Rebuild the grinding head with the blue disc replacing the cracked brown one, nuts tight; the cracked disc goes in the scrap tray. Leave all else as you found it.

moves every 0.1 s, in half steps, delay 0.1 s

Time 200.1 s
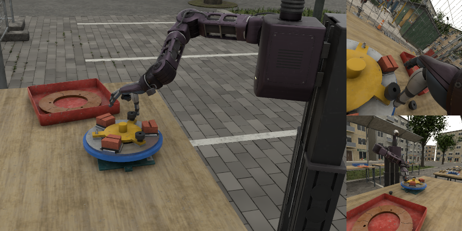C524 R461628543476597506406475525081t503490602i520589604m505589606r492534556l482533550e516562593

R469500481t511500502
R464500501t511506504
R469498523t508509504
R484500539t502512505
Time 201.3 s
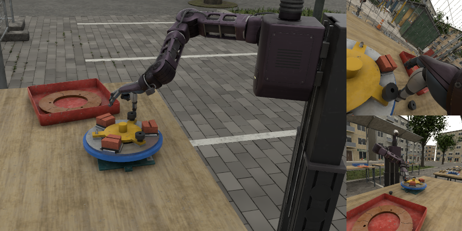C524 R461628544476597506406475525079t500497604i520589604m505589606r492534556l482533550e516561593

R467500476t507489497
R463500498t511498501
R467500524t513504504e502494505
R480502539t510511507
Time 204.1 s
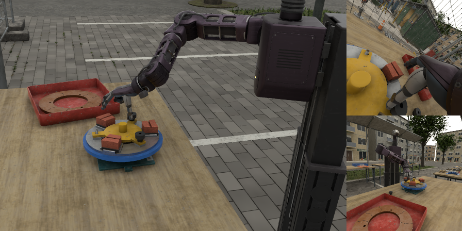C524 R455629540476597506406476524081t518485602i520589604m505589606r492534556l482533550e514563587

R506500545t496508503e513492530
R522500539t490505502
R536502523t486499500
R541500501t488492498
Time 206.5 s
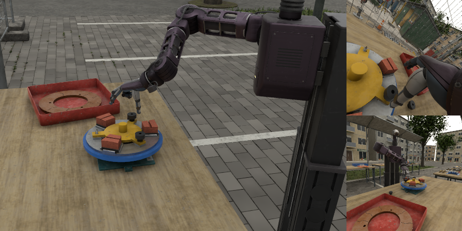C524 R463625542476597506406475525081t511489603i520589604m505589606r492534556l482533550e516558591

hold
hold
R501496512501494498500t500504501i500495501m500496500
R501494531501488494500t500512501i500485501m500488500
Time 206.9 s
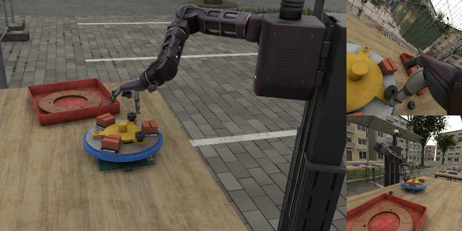C524 R463625542476597506406475524081t512489603i520588604m505589606r492534556l482533550e516558591

R502494558501480489500t500511501
R501496580500472487500t500513500i500489500m500489500
R501498593499466482500t500510500m500490500e557470577
R501500598500464480500t500505500i500496500m500495500e558474569
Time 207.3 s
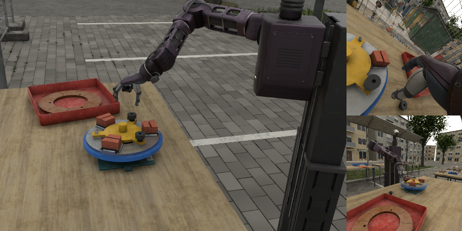C524 R463624556484599503402484508058t513504605i520573605m505576606r492534556l482533550e522555603

R500502599500462480500t500504500m500496500e562490566
R499512592499464482500t500506500i499497500m500499499r500500499e551512552
R500542572500472487500t500501500i499500500e531530532
R500570548499480493500t500507500i500496500m500496500e507544510
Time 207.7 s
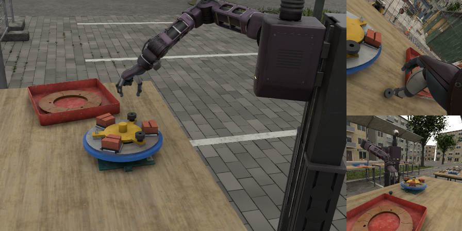C524 R463627577497600500402497483047t513510605i520569605m505571605r492534555l482533550e534553616

R501584522500490496500t500498500i501500500m500499500
R500582504e493560492
R501564498i500502500
R503542499502500501500
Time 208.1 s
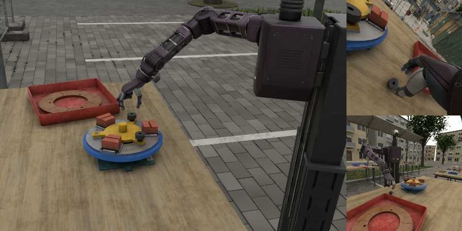C524 R463644581500600499403500476047t512510605i520569605m505569605r492534555l482533550e534563617

R503518497
R502504496
hold
hold
R503510497
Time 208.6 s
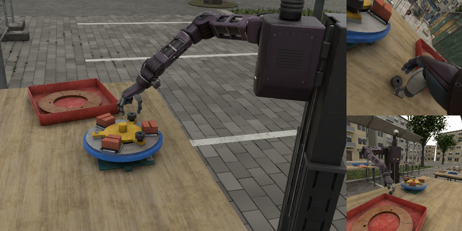C524 R463647581500600500403500476048t512509605i520570605m505569605r492534555l482533550e534567616

R505522498
R503526497
R503522499
R501512498
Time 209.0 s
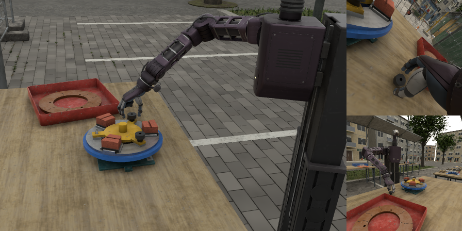C524 R463651581500600500403500476048t512509605i520570605m505569605r492534555l482533550e534570615

hold
hold
hold
Rt500512500i500488500m501488500
hold
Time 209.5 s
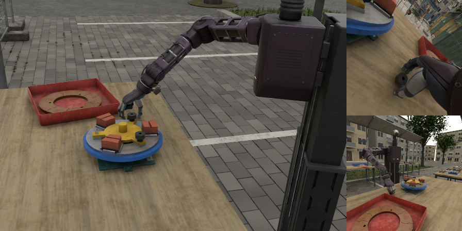C524 R463653581500600500403500476048t512509605i520570605m505569605r492534555l482533550e534571615

Rt500512500i500488500m500488500
Rt500504500i500494500m500495500
Rt500501499i500498499m500499499
R501500498500498500500t501509498i499496499m500497499r500500499l500500499
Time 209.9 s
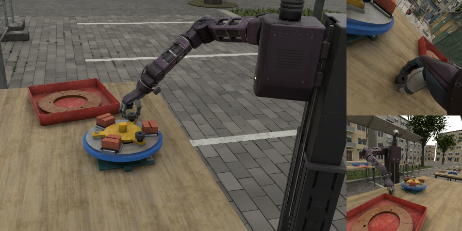C524 R463653581500600500403500476026t512519605i520558606m505558606r492534555l482533550e534571615

Rt501516496i499494498m499494498r500500497l500500498
Rt502518495i499492498m499493498
Rt501518495i499490498m500491497l501500498
Rr500500498l501501498
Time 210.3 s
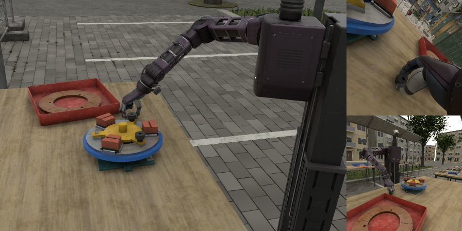C524 R463653581500600500403500475024t513521604i520557605m505558605r492534553l482533548e533571615

R503494497r500500498
R503488497r500500498l500500498
R501478498
R501466498i498491497m499491497r500500498l500500498
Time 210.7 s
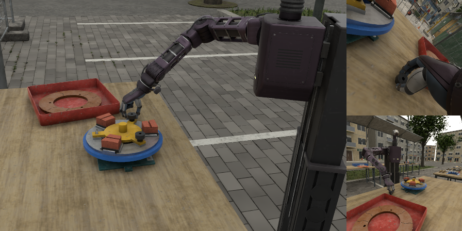C524 R463652581500600500403500475024t513521604i521556606m506557605r492534551l483534546e534571615

R501444498
R503420499e512448517
R502402492r499501499l500501499e511436514
R499396482500498500500e508434506
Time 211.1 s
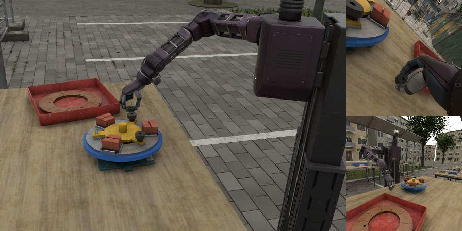C524 R463641581500600500403500475024t513521604i520556605m505557605r492534549l482534544e535563618

R490408460500494500500
R482440430500488500500
R473464406500484500500r500501499l500501499
R470484394500482500500
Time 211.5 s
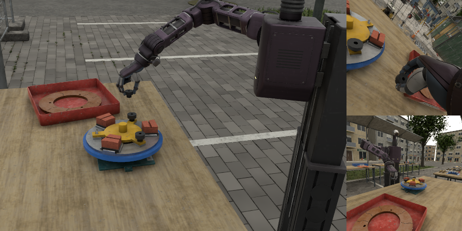C524 R461623573500600500404500471024t513521604i520556605m505557605r491534548l482535544e534553616

R471496392500482500500e444498435
R472500394500482500500e445500428
R472498394500482500500e450504426
R473498393499482502500e454512424
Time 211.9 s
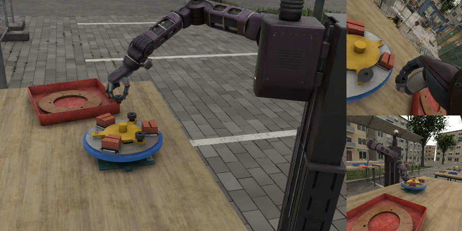C524 R455622552500600500409500459024t513521604i520556605m505557605r491535547l482536543e522552602

R472498394499484502500e461512422
R472498394500484500500
R474498395500482500500
R475500402501484503500
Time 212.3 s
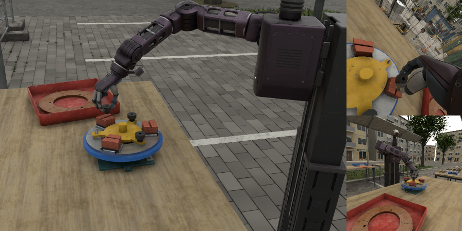C524 R448622529501600500415500448024t513521604i520556605m505557605r491535547l482536543e513555585

R480506425501488503500
R491520458499494502500
R499522484
R502510496499498502500
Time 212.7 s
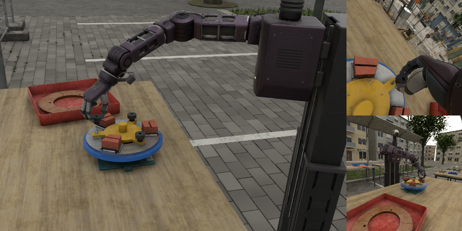C524 R444624513500600500420500440024t513521604i520556605m505557605r491535547l482536543e510561571

hold
hold
Rt500517495r500501500
R500502500
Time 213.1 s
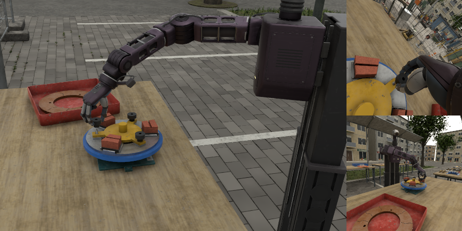C524 R444625513500600500420499439024t513521604i520556605m505557605r491535547l482536543e510562571

R500510500
R503516499
R503516499
R501514498
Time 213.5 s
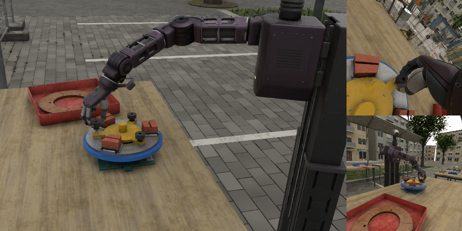C524 R444628513500600500420500439024t512521604i520556605m505557605r492536547l482536543e510564571

R501516498
R503512499500516500500
R503506497501544498500e498496490
R503500499500566500500e498510490
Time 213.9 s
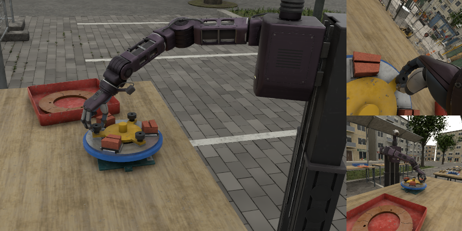C524 R444631513500600500416500446024t512521604i520556605m505557605r492536547l482536543e510565570

R503500499500580500500
R502500501500596500500e497520454
R503500499502582501500e501528454
R504500500502546501500
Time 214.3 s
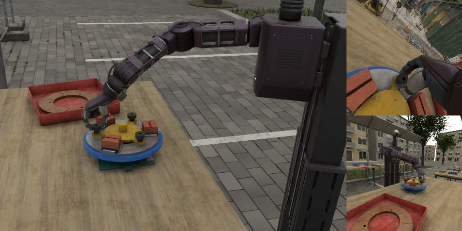C524 R444631513500600500400500504024t511521604i520556605m505558605r492536547l482536543e509567565

hold
hold
R502498501500500500500t503516495m500490496
hold
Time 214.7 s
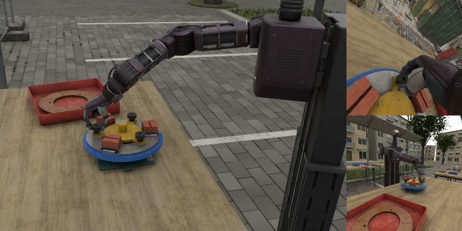C524 R444631513499600500401499516024t511521604i520556605m505558605r492536547l482536543e509570561

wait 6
Rt502516496m500491497
Rt501508499i499496499m500496499
Rt500499500i500501500m500501500
Rt500498500i500502500m500502500
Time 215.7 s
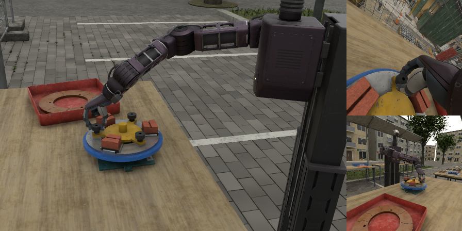C524 R443631513499600500401499515025t512520604i520557605m506558605r492536547l482536543e509570561

Rt500496500i500504500m500504500
Rt500489500i500513500m500511500r500500501l500499502
Rt500478500i500527499m500523500r500497503
Rt501474499i500528498m500527500r500498505l501498505
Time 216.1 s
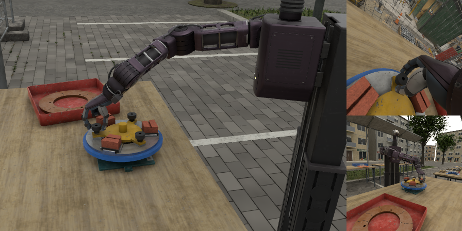C524 R444630513500600500401499516041t512513604i520566606m506566605r492536548l482535544e509570561

Ri500518498r500499503l500499502
Rr500500502l501498503
Rr500500502l500499502
hold
Rr500500502
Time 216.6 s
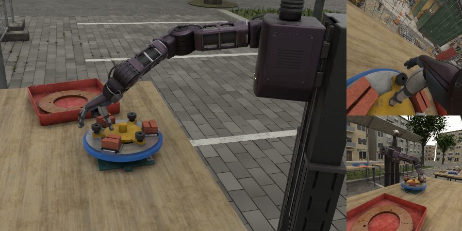C524 R444630513500600500401500516081t513490603i520589604m506590605r492534553l482532548e509570561

Rr500500502l500500501
hold
R503496499500500509500l501500501
R505492498503500521500r500500501
R502488501505500531500
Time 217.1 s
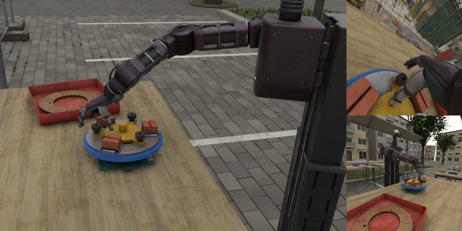C524 R443630513495600501401495516081t513490603i520589604m506590605r492534555l482532550e509570561

R493488501505500533500
R481490502503500526500
R477496503
R484498501
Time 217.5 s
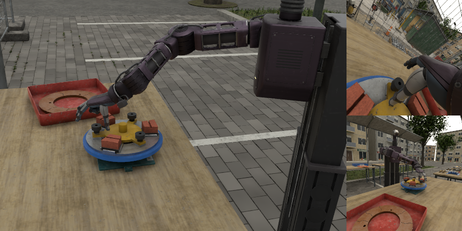C524 R440628514475597504404475515081t513490603i520589604m506590605r492534556l483532550e510570564

R493500501
hold
hold
R500498496
R484498486
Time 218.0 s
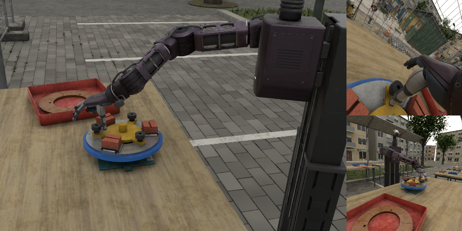C524 R438628514475597504404475515081t513490603i520589604m506590605r492534556l483532550e510571563

R467500476e503520455
R460500482e506528454
R462500500e505526469
R470500521t500505502e504520495
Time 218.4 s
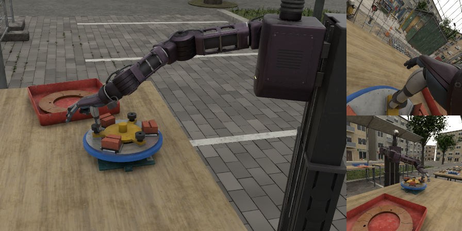C524 R433628511476597504404476515081t513485602i520589604m506590605r492534556l483532550e510574555

R482500538t498506502e503518521
R502500547t494507502e503516550
R518502548t490507502e505520562
R530502536
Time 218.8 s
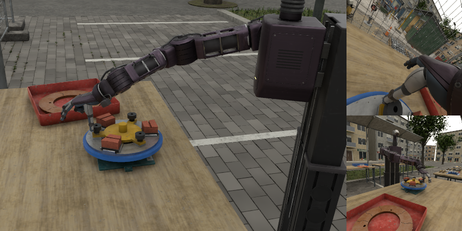C524 R429628515476597503404476516081t529489603i520589604m506590605r492534556l483532550e511578558

R539502520t478496500
R539504492t478485498
R532504469t478475495
R513504453t485472492
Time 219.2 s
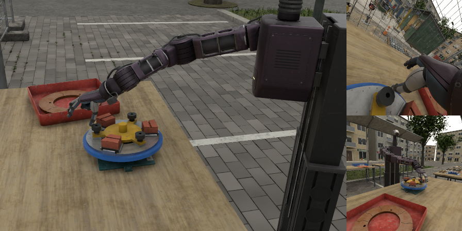C524 R434628519475597504405475517065t514512607i520589604m506590605r492534556l483532550e511580565

R490500451t496478492
R472500470t503487495
R466500493t509494499
R470500517t511502503
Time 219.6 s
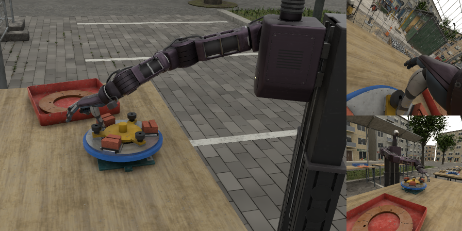C524 R433628512476597504404476515081t497479595i520589604m506590605r492534556l483532550e512580557

R477500536t510509507
R492502545t504515509
R507502547t500520511
R520504533t494524512e503498554
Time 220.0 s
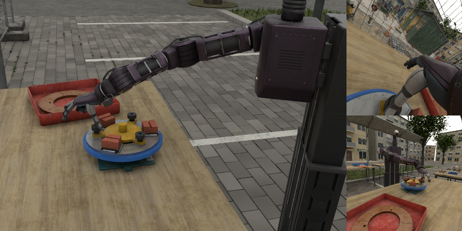C524 R431628515476597503404476515081t519470593i520589604m506590605r492534556l483532550e511580558

R527504517t490528512
R523506489t492528510
R514504465t496520505
R499500453
